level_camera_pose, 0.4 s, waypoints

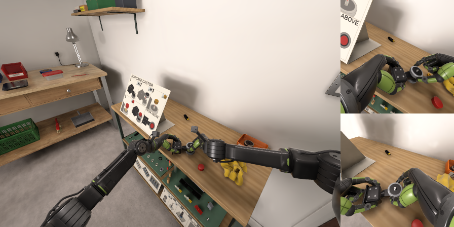R 112 527 477, -50 81 29, 51 1 86, 29, tips 15 17 124, 15 76 126, 6 45 63, -10 43 56, -22 42 51. L 37 544 485, 82 57 -6, -8 1 -100, 45, tips 17 -17 124, 26 -77 125, 9 -77 125, -10 -43 56, -22 -41 51. Base. Camera 575, 0 56 83, 100 0 0
R528632369450581529551501586029t500500500i500500500m500500500r500500500l500500500 L509636371582557494492501400045t500500500i500500500m500500500r500500500l500500500 B500500500

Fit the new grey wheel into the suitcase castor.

R528632369450581530552500585032t500497500i500503500r500499500 L509638371582557493491501400030t502447475i495529491m497529488
